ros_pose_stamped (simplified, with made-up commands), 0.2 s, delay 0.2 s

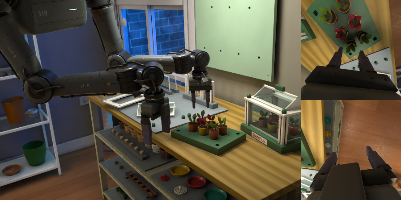R 463 22 176, 0 0 -100, 0 -100 0, 94. L 403 438 136, 0 0 -100, -86 -51 0, 49. Base. Camera 1068 -785 643, -58 75 -32, 80 59 -7
right_pose: {position: {x: 0.4630, y: 0.0218, z: 0.1764}, orientation: {x: -1.000, y: 0.000, z: 0.000, w: 0.000}}
right_gripper: {position: 0.0940}
left_pose: {position: {x: 0.4030, y: 0.4379, z: 0.1359}, orientation: {x: -0.869, y: 0.494, z: -0.001, w: 0.002}}
left_gripper: {position: 0.0492}
base: {forward: 0.0000, left: 0.0000, turn_left: 0.000}

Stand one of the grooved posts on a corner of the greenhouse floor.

right_pose: {position: {x: 0.4629, y: 0.0219, z: 0.1763}, orientation: {x: -1.000, y: 0.000, z: 0.000, w: 0.000}}
left_pose: {position: {x: 0.3803, y: 0.5091, z: 0.1772}, orientation: {x: -0.904, y: 0.428, z: 0.000, w: -0.002}}
left_gripper: {position: 0.0412}
base: {forward: 0.0000, left: 0.0001, turn_left: 0.000}
